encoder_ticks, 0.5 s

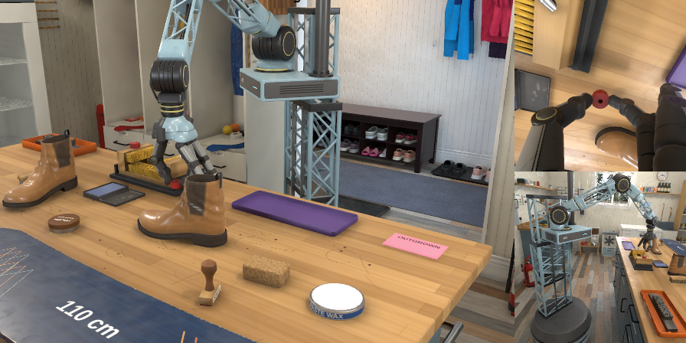R joints -43 56 20 78 -22 50 -74, 526 652 74, 0 0 -100, -79 61 0, 25, tips 0 -25 175, 30 108 170, 0 23 178, -30 105 172. Torso joints 636. Base. Camera 648 2029 530, -23 -92 -31, -97 25 -1
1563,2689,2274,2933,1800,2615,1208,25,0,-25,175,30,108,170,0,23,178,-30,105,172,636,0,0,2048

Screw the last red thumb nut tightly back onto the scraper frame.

1698,2625,2436,3060,1667,2633,668,10,0,-11,171,30,108,170,0,1,170,-30,95,176,636,0,0,2048
